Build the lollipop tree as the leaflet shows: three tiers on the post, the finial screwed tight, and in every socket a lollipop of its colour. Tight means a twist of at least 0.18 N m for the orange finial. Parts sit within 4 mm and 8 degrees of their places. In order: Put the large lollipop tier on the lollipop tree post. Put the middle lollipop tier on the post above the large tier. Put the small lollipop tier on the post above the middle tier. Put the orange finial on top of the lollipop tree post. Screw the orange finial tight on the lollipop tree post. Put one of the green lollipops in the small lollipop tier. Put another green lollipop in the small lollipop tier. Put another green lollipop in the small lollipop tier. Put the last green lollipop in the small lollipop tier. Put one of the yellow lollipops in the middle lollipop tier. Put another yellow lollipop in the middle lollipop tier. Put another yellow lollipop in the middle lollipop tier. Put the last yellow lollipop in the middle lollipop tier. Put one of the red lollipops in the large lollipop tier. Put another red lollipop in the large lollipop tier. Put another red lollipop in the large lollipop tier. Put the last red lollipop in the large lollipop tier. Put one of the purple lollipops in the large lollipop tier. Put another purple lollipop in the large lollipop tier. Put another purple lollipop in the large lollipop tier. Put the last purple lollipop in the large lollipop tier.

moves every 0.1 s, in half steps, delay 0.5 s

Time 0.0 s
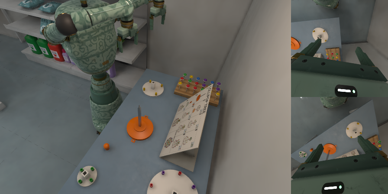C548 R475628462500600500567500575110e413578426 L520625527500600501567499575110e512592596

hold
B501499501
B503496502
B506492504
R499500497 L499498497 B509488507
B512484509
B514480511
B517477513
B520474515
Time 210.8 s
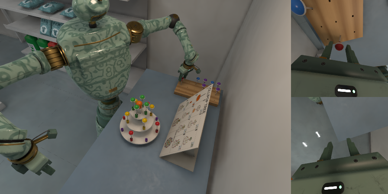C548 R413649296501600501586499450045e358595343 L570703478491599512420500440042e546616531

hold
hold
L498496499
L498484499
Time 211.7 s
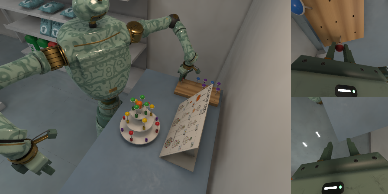C548 R413649296501600501586499449045e358595343 L570703478492599511420500440026e546617531

L456488469500520500500
L437486456502530501500
L427486448502534501500
L426488446502534501500
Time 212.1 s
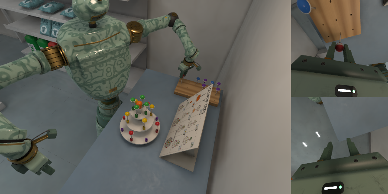C548 R413649296501600501586499449045e358595343 L569696478492599511419500441026e544615533

L427484442502536501500
L432480440502536501500e535512438
L438474435502536501500
L443466433502536501500
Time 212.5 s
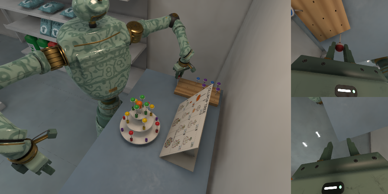C548 R413649296501600501586499449045e358595343 L558692469494599513410500456026e546615531

L446464432502536501500
L449460429502534501500
L452458427502536501500
L454456426502536501500
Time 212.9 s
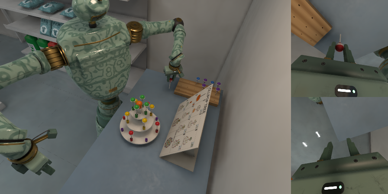C548 R413649296501600501586499449045e358595343 L543688456498599515402501482026e552619521

L454454426500536500500
L454452428500536500500
L452454434500536500500
L448454437500536500500
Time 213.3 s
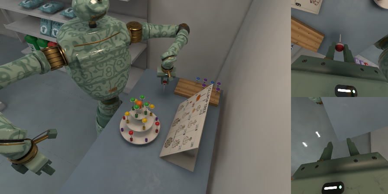C548 R413649296501600501586499450045e358595343 L531680440502598517400501509026e559619500

L446454442500536500500
L442454449500534500500
L436454460500536500500
L432454469500536500500
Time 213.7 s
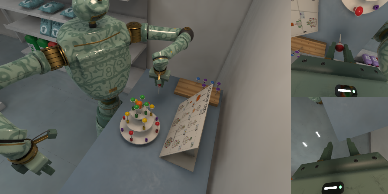C548 R413649296501600501586499449045e358595343 L521669424507598517407501536026e559615477

L428456476500536500500
L421460482501536498500
L418472485501536498500
L419488484500534500500
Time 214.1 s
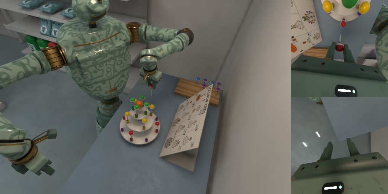C548 R413649296501600501586499449045e358595343 L511660412512598515418501557026e554608457

L423512477500530500500
L429536472500528500500
L442562471499522502500
L457582472499514502500
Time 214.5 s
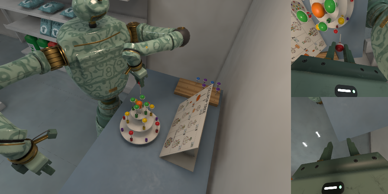C548 R413649296501600501586499450045e358595343 L492650406517598511440502580026e545599442

L469594474499508502500
L479598475
L488598479
L493594485
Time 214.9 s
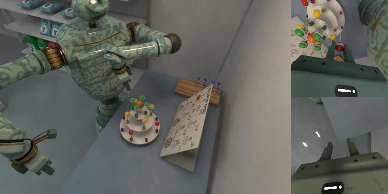C548 R413649296501600501586499449045e358595343 L476655401521598508459501591026e532600428

L496570492
L501544498
L502522501
hold
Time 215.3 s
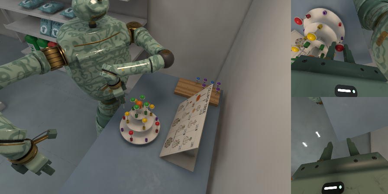C548 R413649296501600501586499450045e358595343 L469675395521598507465500594026e525618421

hold
hold
L500504500497500501500
L499510497
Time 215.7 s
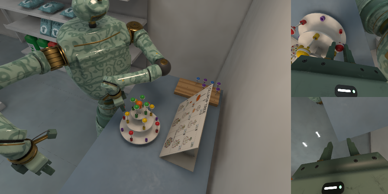C548 R413649296501600501586499450045e358595343 L469688393520598507465501594026e523631422

L498514499
L500516500
L500518500
L499520502
L499518502
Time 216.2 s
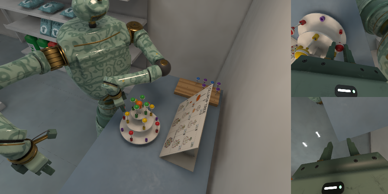C548 R413649296501600501586499449045e358595343 L469689393520598506465502594026e523633422

L500514500
Le500516506
hold
hold
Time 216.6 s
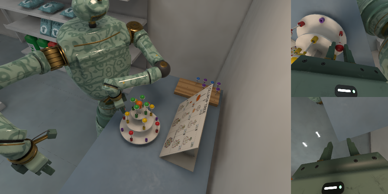C548 R413649296501600501586499449045e358595343 L469693393520598506465502594026e523636423

L499500502500500500515
hold
hold
hold
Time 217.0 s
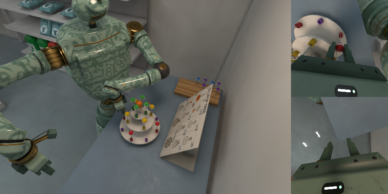C548 R413649296501600501586499449045e358594343 L469696393520598506465502594026e522640424

L500496500
L496482499
L493462502
L495432513
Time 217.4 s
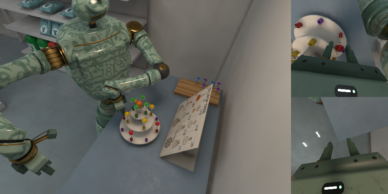C548 R413649296501600501586499450045e358594343 L469696393520598506465502594041e522640424

L503410527
L519406543500496500500
L534412553500490500500
L557428554502482501500
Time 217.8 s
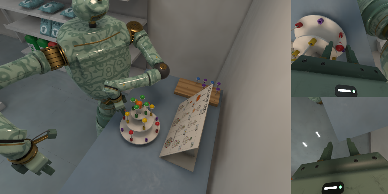C548 R413649296501600501586499449045e358594343 L468694393520598506465502594041e522639423

L577446551502474501500
L592466546502468501500e577470581
L600482542502464501500e572486590
L601496538502462501500e567498596
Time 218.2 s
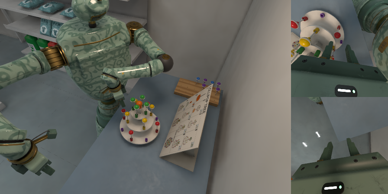C548 R413649296501600501586499450045e358594343 L469677398519598505464502593041e526622422

L600506534502462501500e560508600
L600514536501462498500
L598518540501462498500
L597520543500462500500
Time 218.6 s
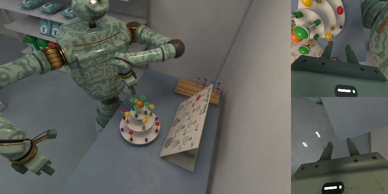C548 R413649296501600501586499450045e358594343 L485665409517598508448502585041e541610436

L596524547500462500500
L593526548500462500500
L594526551500460500500
L594526553500460500500
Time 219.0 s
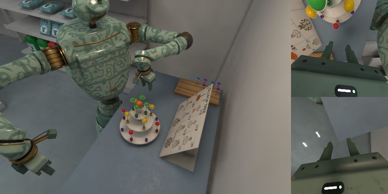C548 R413649296501600501586499449045e358595343 L507666416513598512426501567041e554612457

L594528553498462499500
L592528552499464497500
L592526550501462498500
L594526546500462500500
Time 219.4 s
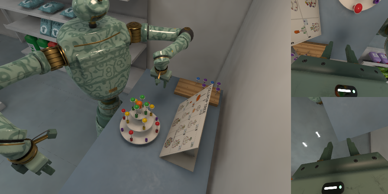C548 R413649296501600501586499450045e358595343 L527671426508599515410501543041e560616481

L594524545498462499500
L596522541498462499500
L597520537498462499500
L599518533498464499500
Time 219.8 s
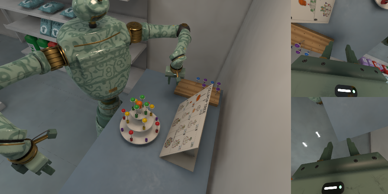C548 R413649296501600501586499449045e358595343 L548677438503599516401501516041e559619501

L601516528499464497500
L601516526499462497500
L600516523498462499500
L593516521498466499500
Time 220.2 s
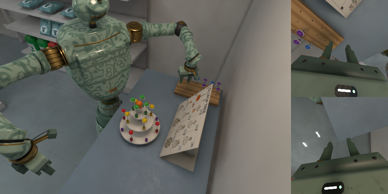C548 R413649296501600501586499449045e358595343 L568682447498599516401500486041e556620510

L579520518499472497500e508506460
L548524513499482496500
L519526507
L503518503501498498500
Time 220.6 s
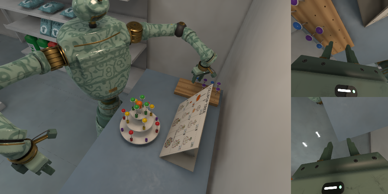C548 R413649296501600501586499449045e358595343 L590686454494599514409500459041e556621509

hold
hold
hold
hold
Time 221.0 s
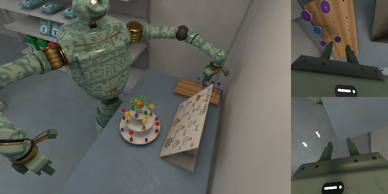C548 R414649296501600501586499450045e358595343 L606691459491599511419500441041e558623501

hold
L499508502
L501520504498502499500
L500534506
L497542508
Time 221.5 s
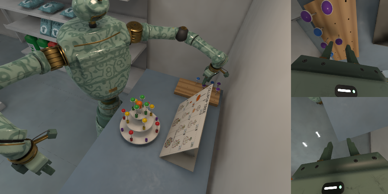C548 R413649296501600501586499449045e358595343 L607693459492599512420500440041e558624500

L496534505
L497522503
L497510501
L499502502
